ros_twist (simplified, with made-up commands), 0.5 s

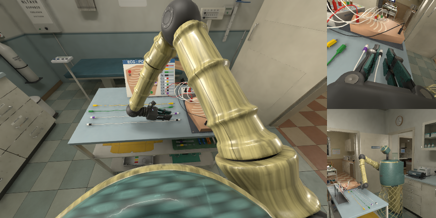R 594 -106 882, -1 -93 -37, -100 1 0, 21. Base. Head -8 47. Camera 129 -11 1454, 68 -9 -73, -14 -99 0

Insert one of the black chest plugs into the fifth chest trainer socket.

twist: {linear: {x: -0.001, y: 0.001, z: -0.012}, angular: {x: 0.00, y: 0.00, z: 0.00}}
gripper: {position: 0.021}
cmd_vel: {linear: {x: 0.000, y: 0.000}, angular: {z: 0.000}}
head: {pan: 0.00, tilt: 0.00}
